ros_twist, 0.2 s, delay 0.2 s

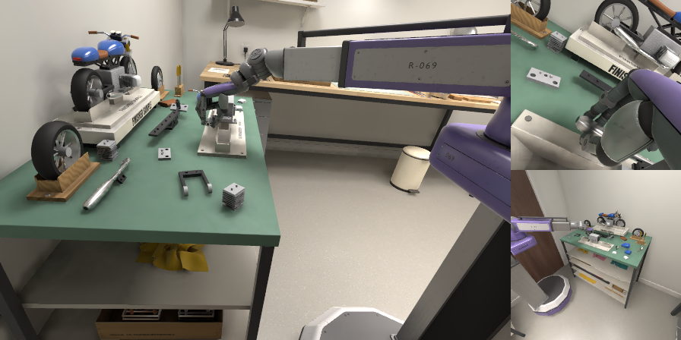R 625 -397 932, 18 17 -97, 98 -8 16, 13, tips 15 32 122, 24 59 122, 6 60 123, -8 28 65, -17 31 57. Base. Camera 566 376 1201, -11 -87 -48, -99 7 11

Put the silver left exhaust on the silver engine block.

twist: {linear: {x: 0.000, y: -0.005, z: 0.001}, angular: {x: 0.00, y: 0.00, z: 0.00}}
gripper: {position: 0.000}
thumb: {thumb_x: 0.000, thumb_y: 0.000, thumb_z: 0.000}
index: {index_x: -0.006, index_y: -0.012, index_z: -0.006}
middle: {middle_x: 0.000, middle_y: 0.000, middle_z: 0.000}
ring: {ring_x: 0.000, ring_y: 0.000, ring_z: 0.000}
little: {little_x: 0.000, little_y: 0.000, little_z: 0.000}
cmd_vel: {linear: {x: 0.000, y: 0.000}, angular: {z: 0.00}}
